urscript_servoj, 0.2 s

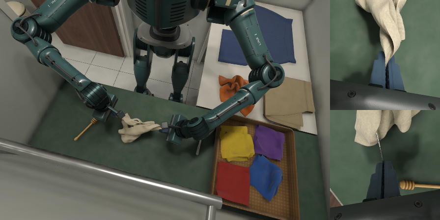R joints 73 39 -89 99 75 -82 -19, 453 -156 869, 1 -1 -100, 99 -16 1, 1. L joints 66 38 -82 86 102 -61 -59, 480 82 871, -8 -57 -82, -99 12 1, 2. Torso joints 421. Base. Camera 638 89 1530, -36 -2 -93, -17 99 5
servoj([1.2749, 0.6744, -1.5604, 1.7352, 1.3053, -1.4397, -0.3352]) # right
rq_move(252) # right
servoj([1.1476, 0.6713, -1.4364, 1.5060, 1.7723, -1.0609, -1.0312]) # left
rq_move(250) # left
set_torso([0.421])
set_base([0.000, 0.000, 0.0000])

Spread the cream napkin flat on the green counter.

rq_move(255) # right
servoj([1.1451, 0.6808, -1.4300, 1.4982, 1.7799, -1.0691, -1.0504]) # left
rq_move(255) # left
set_base([0.000, 0.000, 0.0001])
